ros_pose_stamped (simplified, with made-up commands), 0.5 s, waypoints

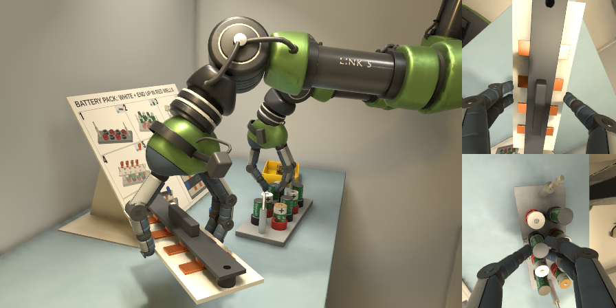R 518 -131 70, -17 8 -98, -88 44 19, 17, tips 0 -18 145, 12 17 147, -12 16 147. L 684 236 123, 0 0 -100, 86 51 0, 74, tips 0 46 145, 12 -45 147, -12 -45 147. Base. Camera 642 675 348, -3 -97 -25, -100 2 4
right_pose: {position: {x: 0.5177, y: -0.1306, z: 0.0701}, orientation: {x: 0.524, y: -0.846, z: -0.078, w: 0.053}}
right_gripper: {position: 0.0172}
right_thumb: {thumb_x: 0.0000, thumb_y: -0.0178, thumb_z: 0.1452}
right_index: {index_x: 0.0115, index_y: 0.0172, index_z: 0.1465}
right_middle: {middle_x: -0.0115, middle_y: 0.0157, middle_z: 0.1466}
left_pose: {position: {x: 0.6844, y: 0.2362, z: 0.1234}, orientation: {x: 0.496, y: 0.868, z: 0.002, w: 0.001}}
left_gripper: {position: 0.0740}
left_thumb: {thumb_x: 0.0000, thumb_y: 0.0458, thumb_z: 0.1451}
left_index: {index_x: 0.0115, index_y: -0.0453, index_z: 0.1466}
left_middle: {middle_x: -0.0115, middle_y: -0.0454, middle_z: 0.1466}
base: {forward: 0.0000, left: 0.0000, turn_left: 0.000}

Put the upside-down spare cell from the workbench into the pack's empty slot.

right_pose: {position: {x: 0.5171, y: -0.1306, z: 0.0633}, orientation: {x: 0.516, y: -0.852, z: -0.074, w: 0.051}}
right_gripper: {position: 0.0025}
right_thumb: {thumb_x: 0.0000, thumb_y: -0.0109, thumb_z: 0.1422}
right_index: {index_x: 0.0115, index_y: 0.0110, index_z: 0.1443}
right_middle: {middle_x: -0.0115, middle_y: 0.0097, middle_z: 0.1445}
left_pose: {position: {x: 0.6842, y: 0.2362, z: 0.1249}, orientation: {x: 0.496, y: 0.868, z: 0.002, w: 0.001}}
left_gripper: {position: 0.0591}
left_thumb: {thumb_x: 0.0000, thumb_y: 0.0230, thumb_z: 0.1425}
left_index: {index_x: 0.0115, index_y: -0.0244, index_z: 0.1445}
left_middle: {middle_x: -0.0115, middle_y: -0.0255, middle_z: 0.1446}
base: {forward: 0.0001, left: 0.0000, turn_left: 0.000}
